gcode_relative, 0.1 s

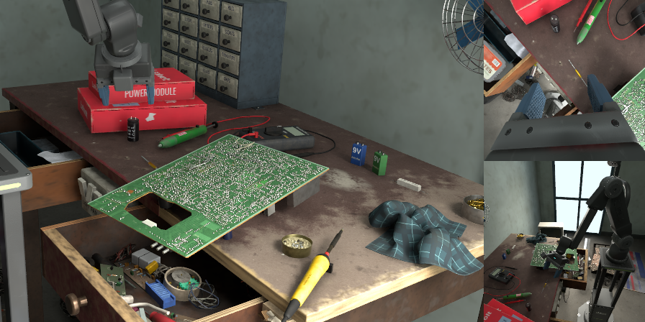R 377 190 155, 33 42 -84, 85 -52 7, 73. Camera -175 -881 489, 57 74 -36, 80 -59 6

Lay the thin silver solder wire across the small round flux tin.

G91 G1 X8.7 Y-2.2 Z-12.6 A1.3 B-0.1 C3.3 S33.5
